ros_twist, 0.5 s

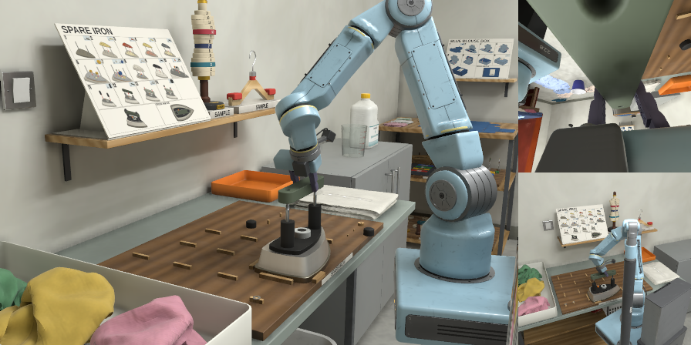R 382 -43 203, -13 -41 -90, 96 -29 -1, 35. Base. Camera 223 1192 513, 22 -95 -22, -97 -23 0

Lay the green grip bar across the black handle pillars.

twist: {linear: {x: 0.000, y: 0.002, z: -0.017}, angular: {x: 0.00, y: 0.00, z: 0.00}}
gripper: {position: 0.026}
cmd_vel: {linear: {x: 0.000, y: 0.000}, angular: {z: 0.000}}
